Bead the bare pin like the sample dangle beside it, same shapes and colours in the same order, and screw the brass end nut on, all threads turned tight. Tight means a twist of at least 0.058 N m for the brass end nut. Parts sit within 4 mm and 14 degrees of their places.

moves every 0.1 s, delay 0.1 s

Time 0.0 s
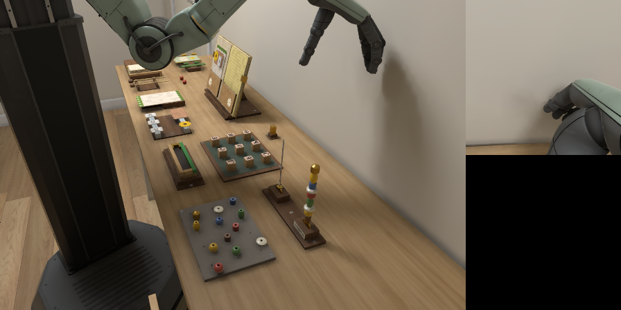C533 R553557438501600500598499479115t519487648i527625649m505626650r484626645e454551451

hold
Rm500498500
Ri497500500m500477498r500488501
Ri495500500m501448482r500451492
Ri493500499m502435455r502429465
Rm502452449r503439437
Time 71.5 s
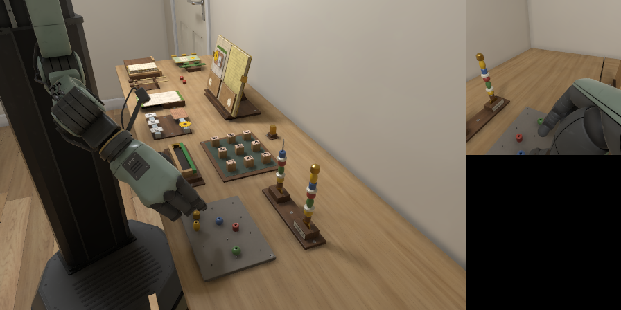C533 R476609382550581532554500416009t520536649i521577650m508552590r487548579e390573464

R483508486500493501500
R492503494499496501500
hold
hold
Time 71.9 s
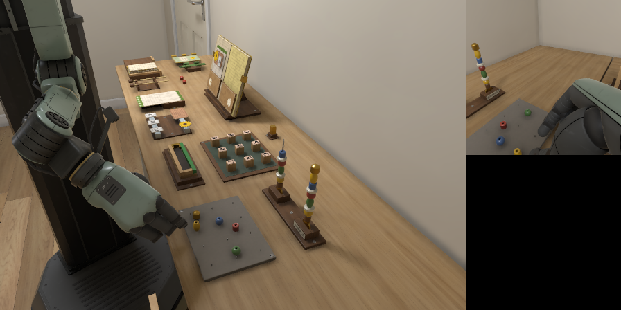C533 R468613376546581537563500422009t520536649i521577650m508552590r487548579e393573458

hold
R507506505
R514512511
R516515513
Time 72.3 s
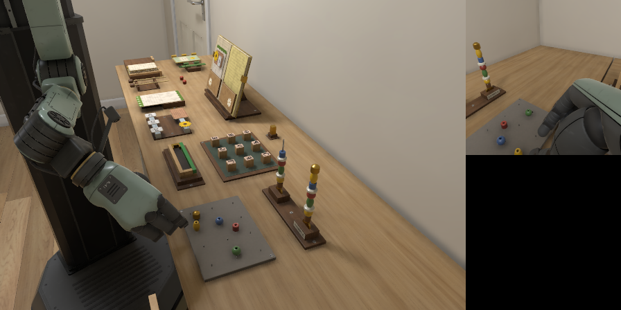C533 R469613377546581537563500422009t520536649i521577650m508552590r487548579e393573458

R515515513
R512515509
R507515505
R503514503
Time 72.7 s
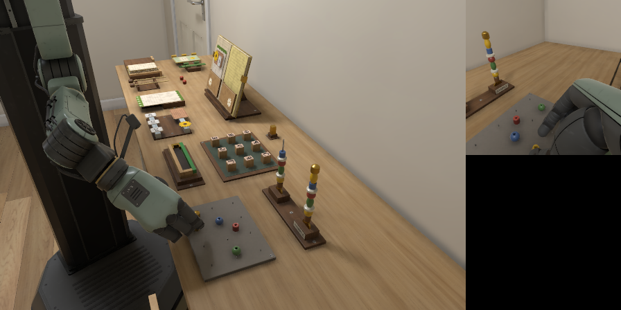C533 R476620382545581537563500422009t520536649i521577650m508552590r487548579e392573460

R501511501
R500506500
hold
hold
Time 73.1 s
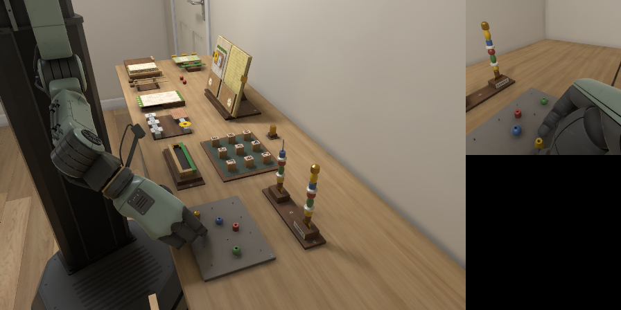C533 R477625383546581537563500422009t520536649i521577650m508552590r487548579e392573460

hold
Rt500504500i500496500
Rt500506500i501494500
hold
R499500500t500505500i501494500
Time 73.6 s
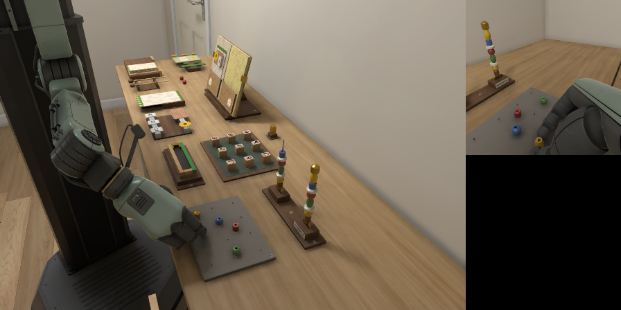C533 R477625383546581537563500422003t520540649i521573651m508552590r487548579e392573460

Rt499500500i500494500
R500500500t500502499i500498499
Rt500507498i500494498m500500499r500501499
Rt501513496i501491496m501500496r500500497
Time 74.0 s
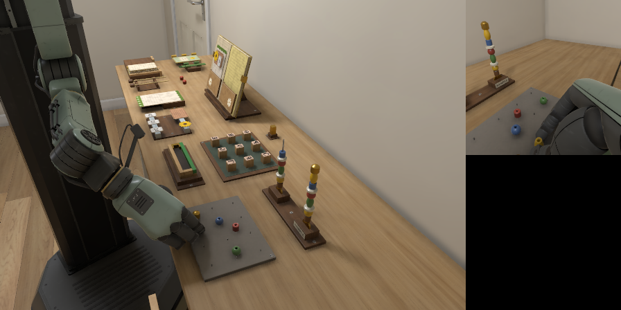C533 R477625383546581537563500422002t520540649i522569651m507552590r487548579e392573460

Rt501515496i502488496r500500496
R500499500m500500496
R500495500i502488496m500500496r500500497
R500488500t502513496m500500496r500500497
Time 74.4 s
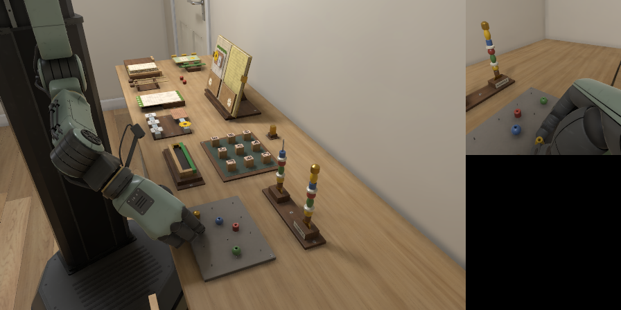C533 R477625383546581537563500422000t519542649i522569650m508552585r487548576e392573460

R500480501i502487496m500500496r500500497
R502474503501502500500m500500496r500501497
R511470511501507500500m500500496r500501497
R520470519500513500500
